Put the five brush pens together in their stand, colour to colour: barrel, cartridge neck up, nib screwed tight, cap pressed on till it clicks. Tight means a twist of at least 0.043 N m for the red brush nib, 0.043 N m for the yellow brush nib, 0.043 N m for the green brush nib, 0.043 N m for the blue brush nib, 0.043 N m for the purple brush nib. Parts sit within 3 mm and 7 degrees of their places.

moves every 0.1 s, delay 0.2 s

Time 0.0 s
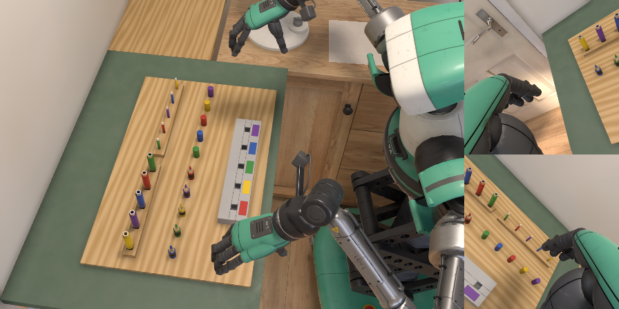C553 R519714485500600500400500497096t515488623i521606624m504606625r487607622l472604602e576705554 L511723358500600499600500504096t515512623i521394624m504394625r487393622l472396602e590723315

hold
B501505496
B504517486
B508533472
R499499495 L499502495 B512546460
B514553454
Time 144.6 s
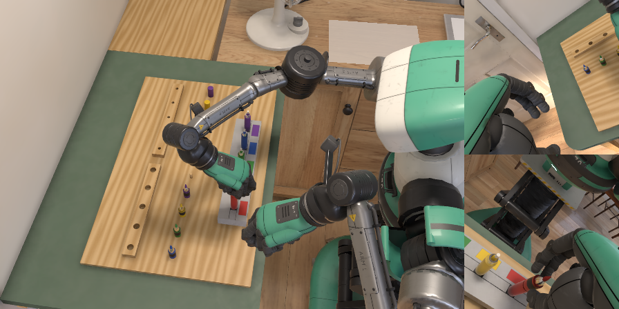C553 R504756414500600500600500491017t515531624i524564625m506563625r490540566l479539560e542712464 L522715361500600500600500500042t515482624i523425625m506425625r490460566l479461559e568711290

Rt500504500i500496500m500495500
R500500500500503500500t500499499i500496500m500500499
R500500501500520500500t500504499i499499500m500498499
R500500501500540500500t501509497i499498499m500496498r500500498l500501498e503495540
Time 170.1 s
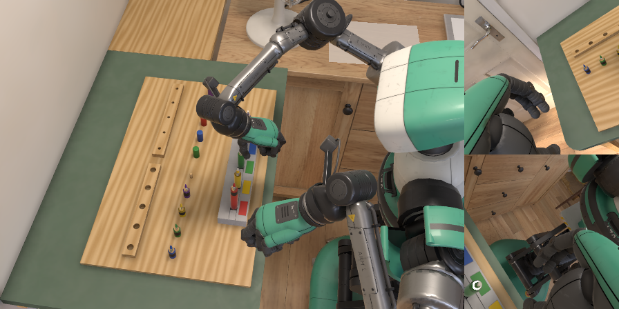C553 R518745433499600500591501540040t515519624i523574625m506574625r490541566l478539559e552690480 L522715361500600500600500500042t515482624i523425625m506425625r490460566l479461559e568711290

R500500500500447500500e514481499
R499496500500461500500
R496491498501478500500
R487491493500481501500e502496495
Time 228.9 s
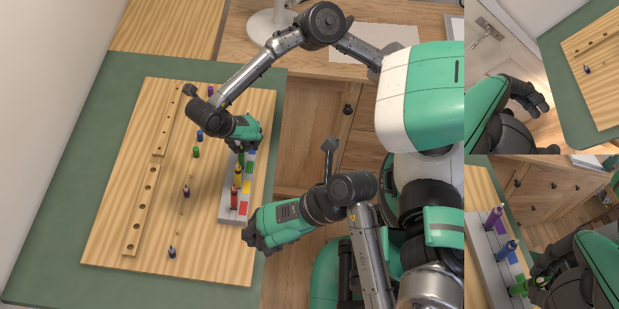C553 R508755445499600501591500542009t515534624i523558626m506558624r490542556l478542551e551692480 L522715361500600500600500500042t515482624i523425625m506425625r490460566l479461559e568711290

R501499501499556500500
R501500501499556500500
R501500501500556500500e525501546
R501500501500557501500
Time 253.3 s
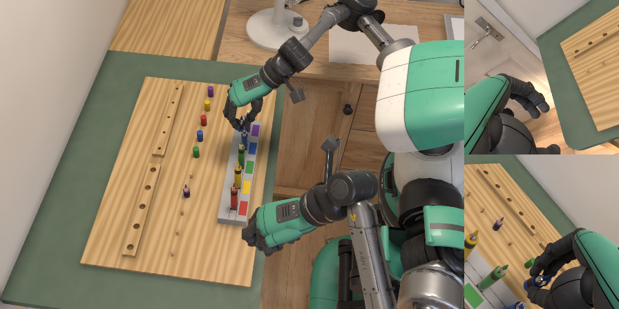C553 R509746457491600499402491480008t515534625i524558625m506555626r490542556l478542551e585719532 L522715361500600500600500500042t515482624i523425625m506425625r490460566l479461559e568711290

hold
Rt500509498
hold
hold
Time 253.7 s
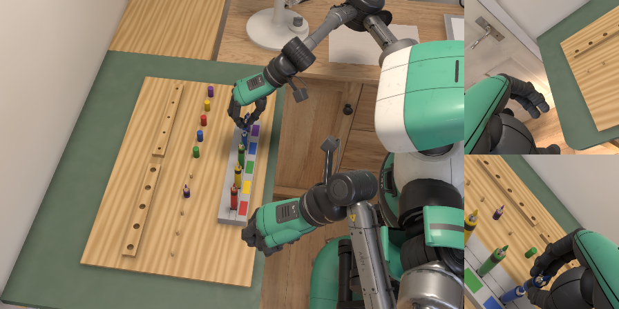C553 R511750460491600499402491480008t515533624i523558625m506555625r490543556l478542551e589721534 L522715361500600500600500500042t515482624i523425625m506425625r490460566l479461559e568711290

R499501501500500498500t500510497
R498502501499500497500
R499505501499500497500t500511497
R500507501
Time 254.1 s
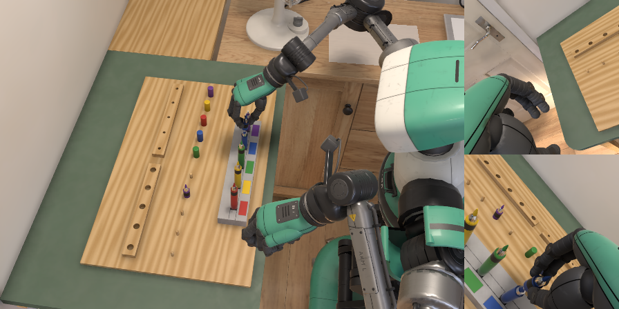C553 R511750460492600499402492480008t515533625i523558625m506555625r490543556l478542551e588721534 L522715361500600500600500500042t515482624i523425625m506425625r490460566l479461559e568711290

R500508501m500493497
R500508500i500496499
hold
hold
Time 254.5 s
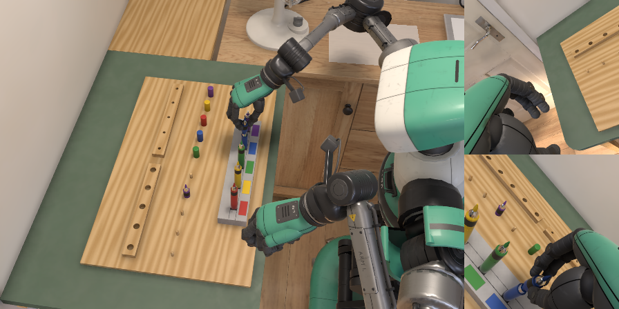C553 R511752461495600498402495480008t515534625i523558625m506555625r490543556l478542551e588721534 L522715361500600500600500500042t515482624i523425625m506425625r490460566l479461559e568711290

Rt500511497i499496499
Rt500512496
Rm499492496
R500500500
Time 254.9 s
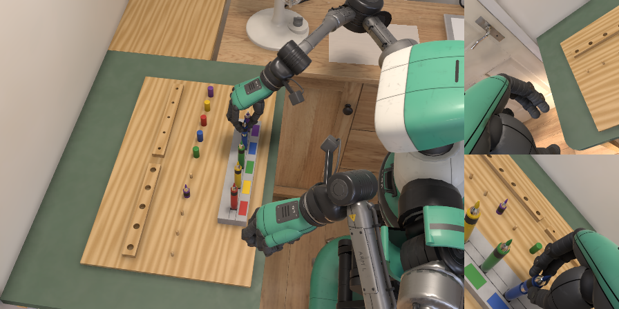C553 R511754461495600498402495480008t515534625i524558625m507556626r490543556l478542551e588722534 L522715361500600500600500500042t515482624i523425625m506425625r490460566l479461559e568711290

R500501500
R501502500
R501503500
R500504500
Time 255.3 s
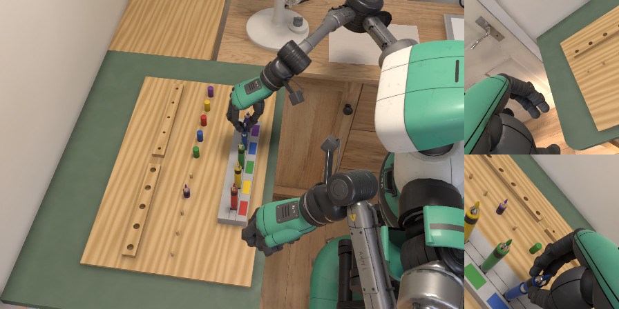C553 R511754461495600498402494481008t515534624i524558625m506555625r490543556l478542551e588722534 L522715361500600500600500500042t515482624i523425625m506425625r490460566l479461559e568711290

R500505500
hold
hold
hold
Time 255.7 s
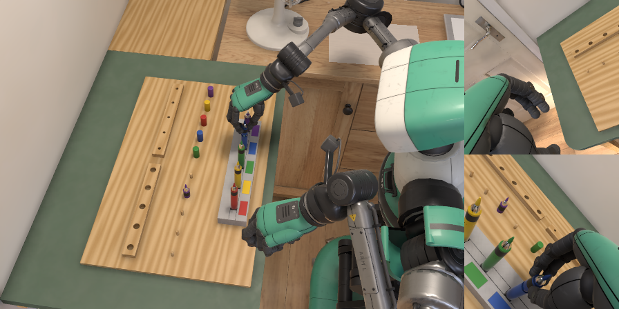C553 R511755461495600498402494480008t515534624i524558625m506555625r490543556l478542551e589722534 L522715361500600500600500500042t515482624i523425625m506425625r490460566l479461559e568711290

R500501500501523500500
R500501499501545500500e464490483
R500501498501557500500
R500501498501559500500e446485465
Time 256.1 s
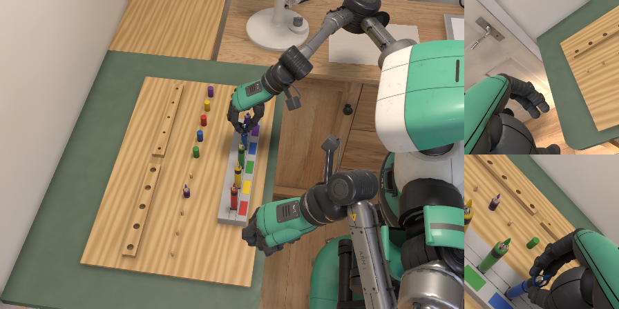C553 R511756461495600500400495500008t515534624i524558625m506555625r490543556l478542551e587722533 L522715361500600500600500500042t515482624i523425625m506425625r490460566l479461559e568711290

R500501498501559500500e449476458
R500501498501559500500e458464455
R500500499502559500500e470449451 Le500500500
R500500499502559500500e480444449
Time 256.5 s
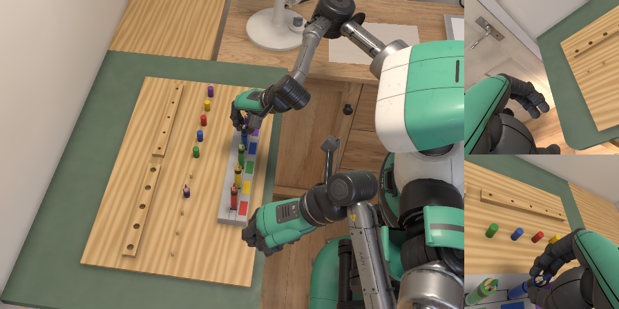C553 R511755460496600504431494572008t515534624i524558625m506555625r490543556l478542551e567715521 L522715361500600500600500500042t515482624i523425625m506425625r490460566l479461559e568711290

R500499500502559501500e485453448
R499500500501559501500e488468453
R499500500501558501500e491480461
R499499500501558501500e492489469
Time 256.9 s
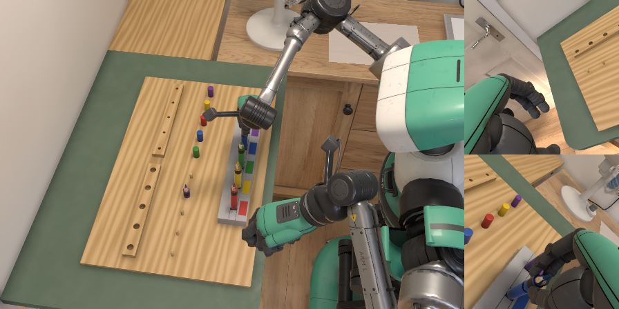C553 R511755460499600508507492599008t515534624i524558625m506555625r490543556l478542551e557696501 L522715361500600500600500500042t515482624i523425625m506425625r490460566l479461559e568711290

R500499500501558501500e493496478
R500500500500558501500
R500500500500558502500e496508502
R500500501500557502500
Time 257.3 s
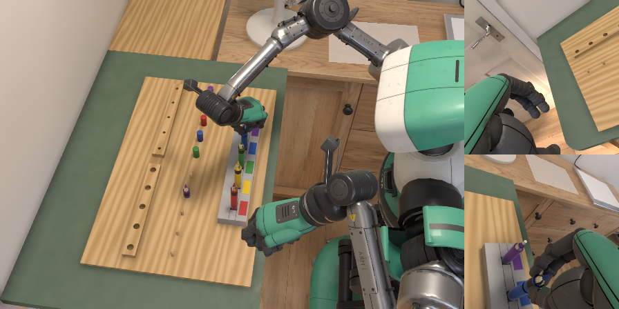C553 R511755460503600508578492563008t515534624i524558625m506555625r490543556l478542551e554690488 L522715361500600500600500500042t515482624i523425625m506425625r490460566l479461559e568711290

R499500501500557502500
R500500502500558502500e511501527
R501500502500558502500t499511497i499495498m500492496e518502537
R501500502500558503500e526510550
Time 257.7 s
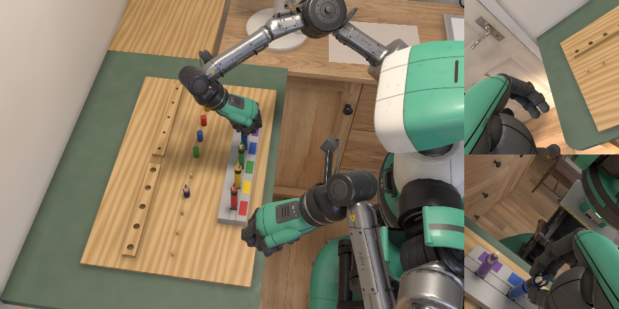C553 R511755460506600505599495486008t515534624i524558625m506555625r490543556l478542551e554693491 L522715361500600500600500500042t515482624i523425625m506425625r490460566l479461559e568711290

R501501502500558503500e532514554
R501501502500558503500e538512551
R501501501500557503500
R502501501500557504500e548507541
